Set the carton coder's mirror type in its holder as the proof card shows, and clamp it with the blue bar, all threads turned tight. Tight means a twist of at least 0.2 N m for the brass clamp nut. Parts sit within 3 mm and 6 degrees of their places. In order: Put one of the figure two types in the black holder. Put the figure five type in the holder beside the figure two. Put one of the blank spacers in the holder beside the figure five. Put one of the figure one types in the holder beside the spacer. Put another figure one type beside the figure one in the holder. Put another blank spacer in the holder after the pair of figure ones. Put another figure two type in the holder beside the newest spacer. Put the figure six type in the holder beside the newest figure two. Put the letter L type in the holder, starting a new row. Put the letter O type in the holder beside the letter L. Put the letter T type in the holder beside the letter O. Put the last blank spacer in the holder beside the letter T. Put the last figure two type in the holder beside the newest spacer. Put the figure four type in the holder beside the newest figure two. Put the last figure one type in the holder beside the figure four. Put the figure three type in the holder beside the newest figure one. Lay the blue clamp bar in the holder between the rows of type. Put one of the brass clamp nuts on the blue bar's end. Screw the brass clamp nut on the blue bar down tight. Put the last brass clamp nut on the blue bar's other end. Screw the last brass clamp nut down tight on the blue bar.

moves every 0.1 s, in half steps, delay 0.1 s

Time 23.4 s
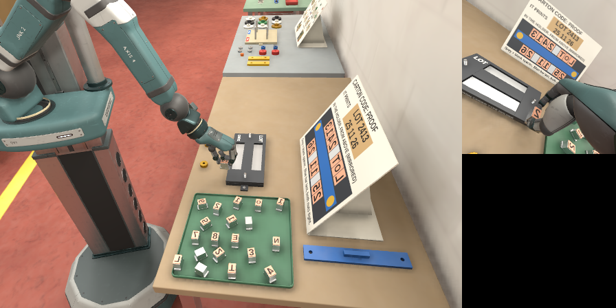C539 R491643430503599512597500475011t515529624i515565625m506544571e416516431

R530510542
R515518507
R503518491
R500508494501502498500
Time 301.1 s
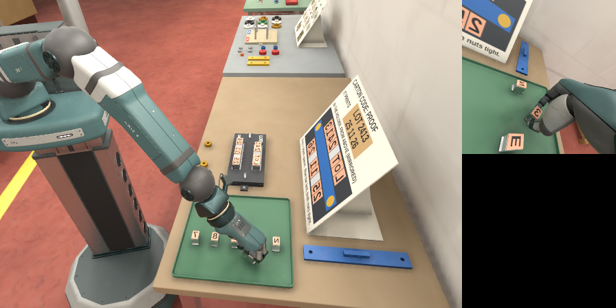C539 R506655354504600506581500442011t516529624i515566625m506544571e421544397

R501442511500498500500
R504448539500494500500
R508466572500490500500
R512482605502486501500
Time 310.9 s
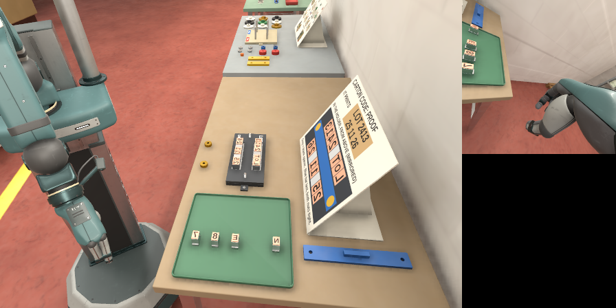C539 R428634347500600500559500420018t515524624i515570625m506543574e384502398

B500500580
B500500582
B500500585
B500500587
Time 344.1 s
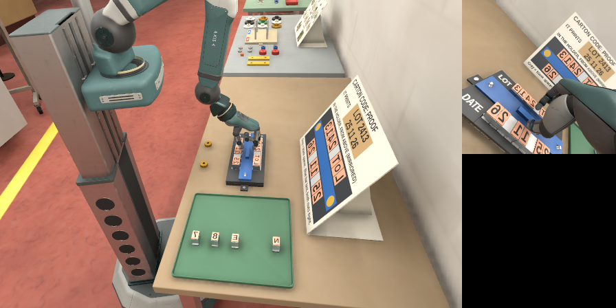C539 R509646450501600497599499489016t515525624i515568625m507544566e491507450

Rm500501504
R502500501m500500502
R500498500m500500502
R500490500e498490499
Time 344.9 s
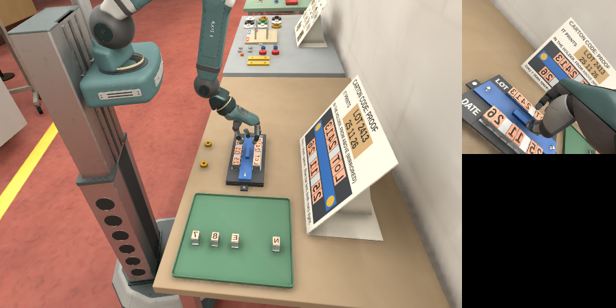C539 R509641450501600497599499489015t515526624i515568625m507544574e490501450

R500454500e497454501
R500458500e500456500
R500460500e500458500
R500462500e500460500
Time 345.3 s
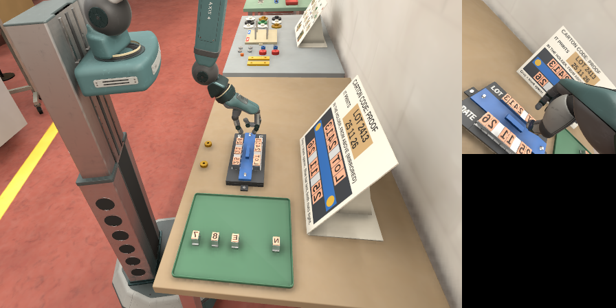C539 R509630450501600497599499489015t515526624i515568625m507544574e489490450

R500464500e502462501
R500472500e509472499
Re511488499
hold
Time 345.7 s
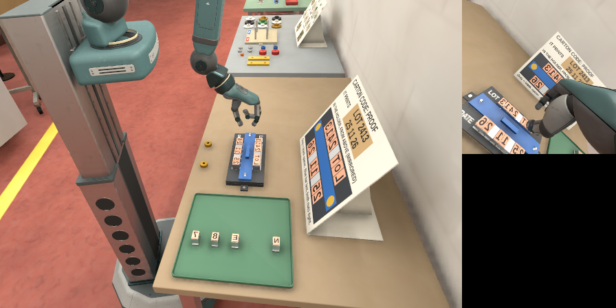C539 R509623450501600497599499489015t515526624i515568625m507544574e490483450

R500500500
hold
hold
R495504503t500494500i500506500
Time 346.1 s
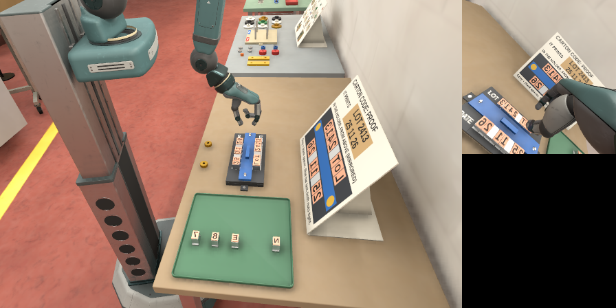C539 R509623450501600497599499489015t515526624i515568625m507544574e491483450

R484512510500498500500
R465528522499494502500
R446544535499490502500
R428558546500486500500
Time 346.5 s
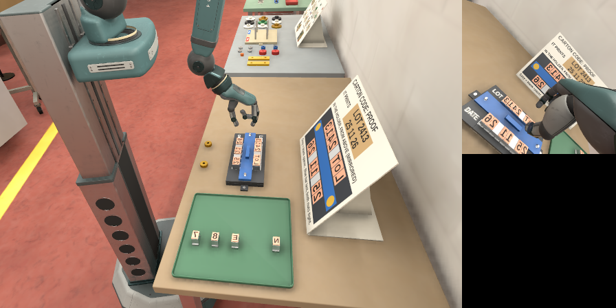C539 R505626453501600497600499491023t515521624i515573625m507544574e493487451

R415568552500484500500
R410574557502480501500
R409574558502478501500
R417568555502476501500
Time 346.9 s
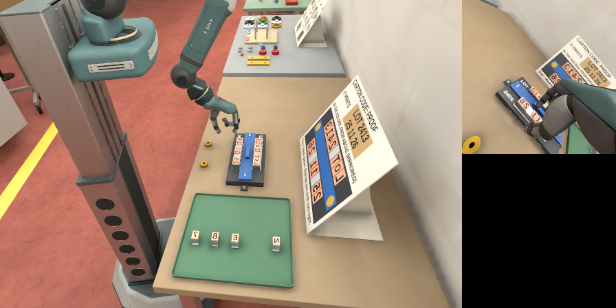C539 R489639462500600497600500503024t515520624i515574625m507544574e503509459

R428558546500476500500
R449540532500482500500
R470522520502488501500
R485510512
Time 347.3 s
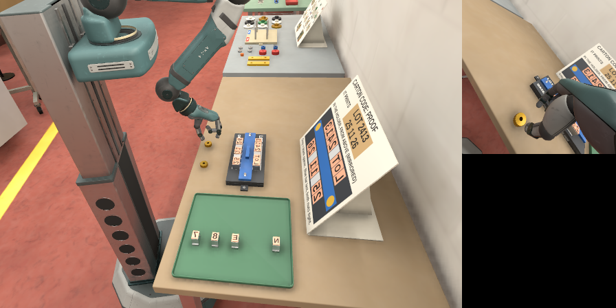C539 R474651471501600497598500519024t515520624i515574625m507544574e504532472

R494506506
R497502503500498500500
hold
hold
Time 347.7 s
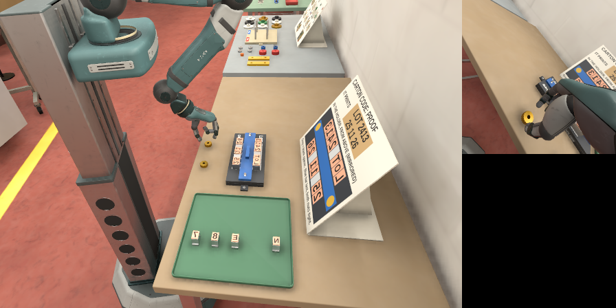C539 R472653473501600498598500521024t515520624i515574625m507544574e504535475

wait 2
R502510501
R502520501
R502526501
R502524501
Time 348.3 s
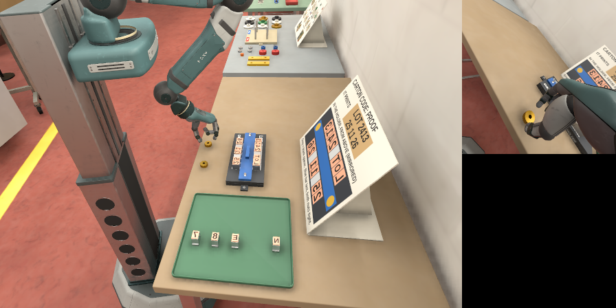C539 R472655473501600498598500522024t515520624i515574625m507544574e504537476

R500518500
R500512500
hold
hold
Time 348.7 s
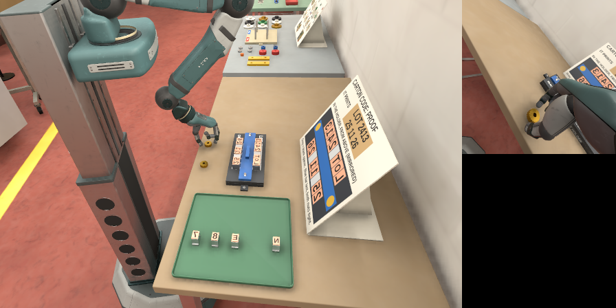C539 R472659473501600498598500522024t515520624i515574625m507544574e503540476

Rt500504500i500496500
hold
Rt500504500i500496500
Rt500504500i500496500
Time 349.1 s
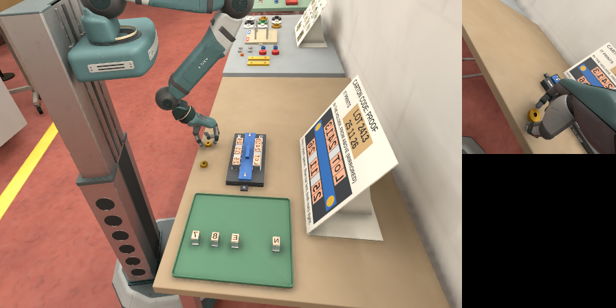C539 R472659473501600498598500522020t515523624i515571625m507544574e503540476

hold
Rt500503500i500496500
Rt500503500i500496500
Rt500503500i500496500
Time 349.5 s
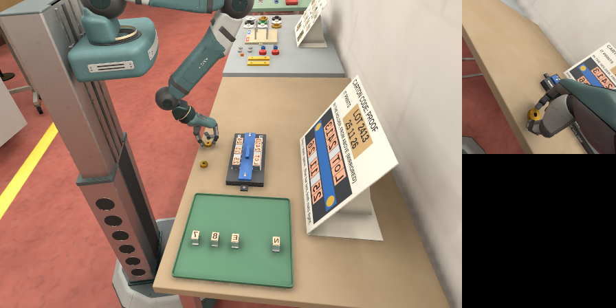C539 R472659473501600498598500522014t515526624i515567625m507544574e503540476

Rt500499500i499500500
Rt500503499i500497499m500500499
Rt500504499i501496499m500500497
Rt500505499i501495499
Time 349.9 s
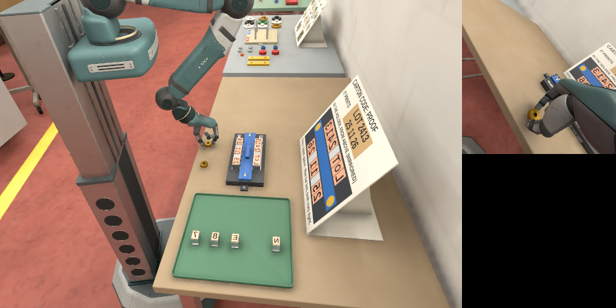C539 R472659473501600498598500522013t515527624i515565625m507544574e503540476

Rm500500497
Rm500500497
Rm500500497
R500498500m500500497
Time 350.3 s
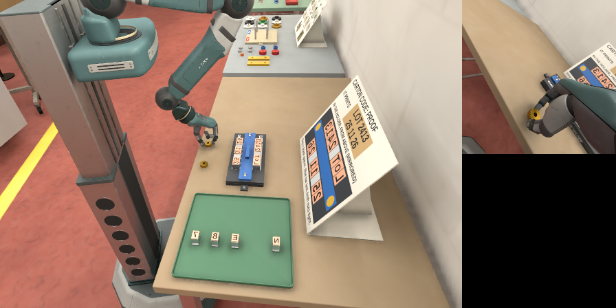C539 R472659473501600498598500522012t515527624i516565625m507544570e503540476

R498490499
R500478500
R510462501
R525452502
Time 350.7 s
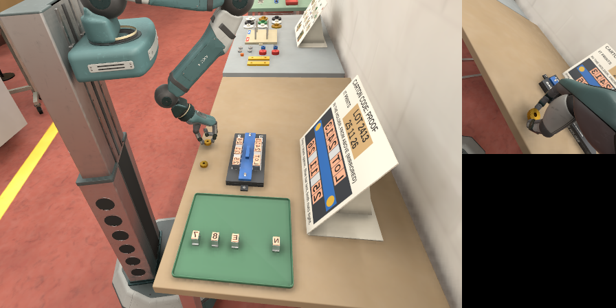C539 R472656473501600498598500522012t515527624i516565625m507544567e503539476

R557458506500502500500
R587472510
R612480512500504500500
R618480512
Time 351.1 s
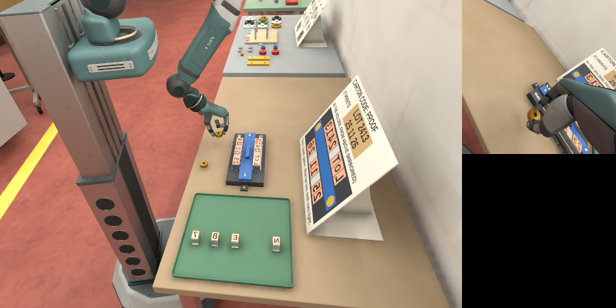C539 R486648475501600497598500520012t515527624i516565625m507544567e504523475

R614482512500502500500
R602486510500502500500
R573498507
R545510504
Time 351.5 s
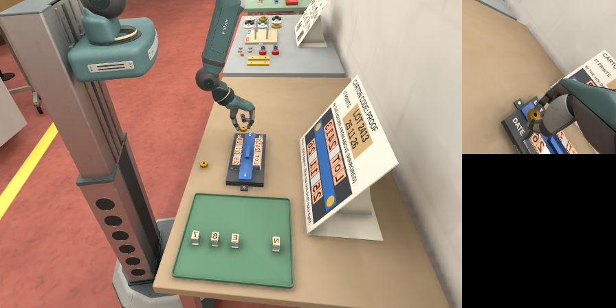C539 R508646477500600498598500519012t515527624i516565625m507544567e501508473

R521516501
R508514501
hold
R498502499
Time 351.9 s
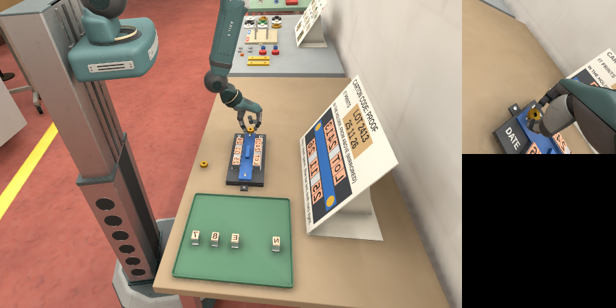C539 R512648478500600498598500519012t515527624i516565625m507544567e502509473

hold
hold
hold
R498504499
R497510501
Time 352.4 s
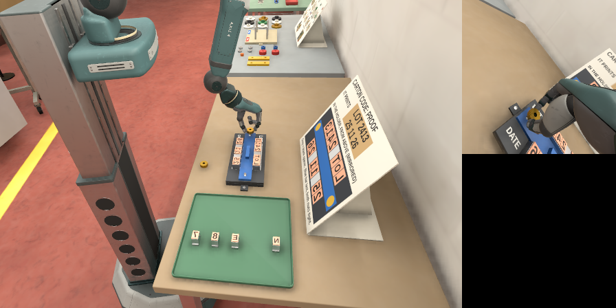C539 R512648478501600497598500519012t515527624i516565625m507544567e502509473

R497512501
R500510500
R500506500
R498502499502502501500
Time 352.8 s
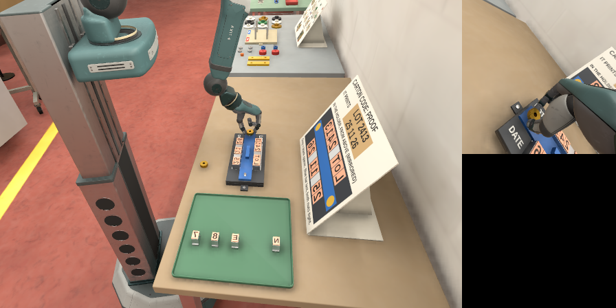C539 R512651478501600498598500519012t515527624i516565625m507544567e502512473

R499500497508512501500
R499502496514522502500
R499502496518528502500
R499500496521528501500
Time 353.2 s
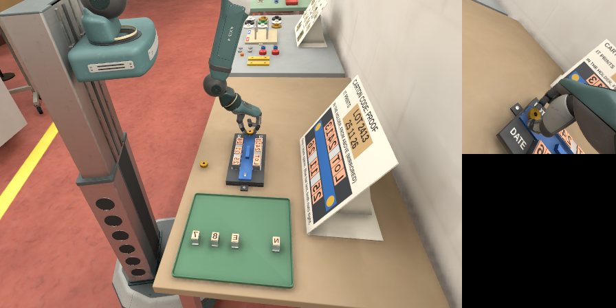C539 R512651478500600504600500508012t515528624i516565625m507544567e503512472

R499500496521528501500
R499502496519526500500
R499502497513518500500t502504500m500500499
hold
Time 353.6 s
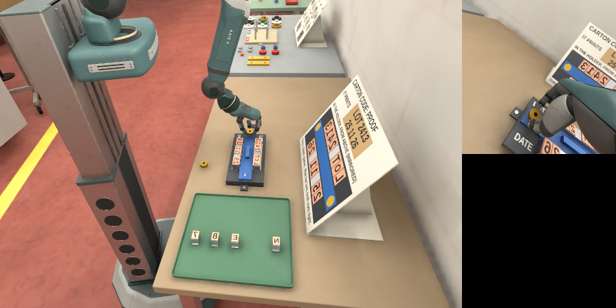C539 R512651478502598518599500489012t514528624i516565625m507544567e503514470

hold
hold
hold
Rt501502500i500498500
Rt499500500i500499500
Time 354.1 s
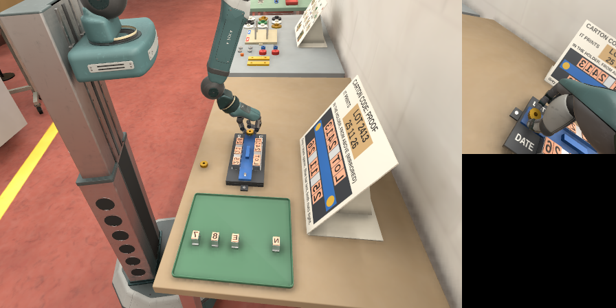C539 R512651478502598519599500488012t515528625i515566626m507544567e503514470

Rt500498500i500502500
Rt500496500i500504500
Rt500495500i500504500
hold
Rm500500504
Ri500501500m499500506
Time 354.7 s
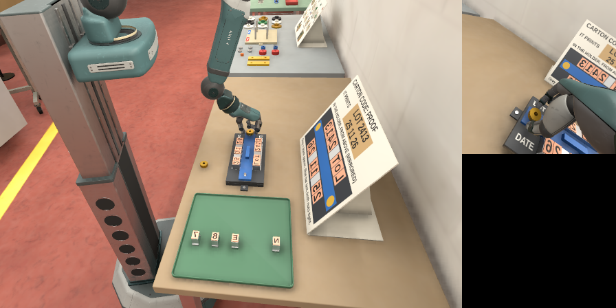C539 R512651478502598519599500488019t514523625i515570626m507544567e503514470

hold
Rt501500500
Rt501505499i500496499m500500502
R503498499t501510498i501491498m501500500
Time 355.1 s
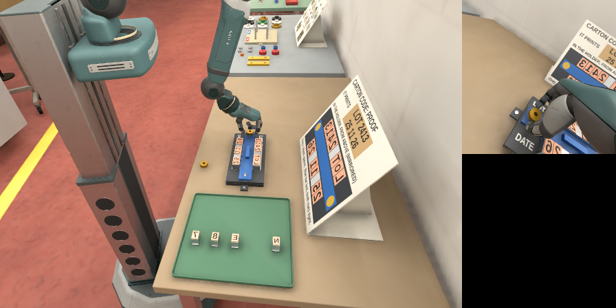C539 R512651478502598519599500488020t514522625i515571626m506544572e503514470

R500498494500502500500t500503499i500497499m500500502
R492498485500504500500t501507499i501493499m500500499
R502500475500508500500t501513497i501488497m500500497
R523500470500510500500t501516496i502485496
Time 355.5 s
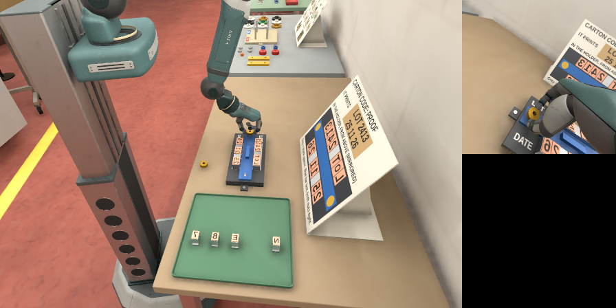C539 R511651476502598519599500486012t515528623i516567625m506544573e503514469

R535500497501502498500t501508498i501493498m500500497
R532500549501486498500t501502500i499503501m500500497
R500500571500478500500t502484504i497514504m500500502
R455500555499482502500t507478506i498512503m500501504
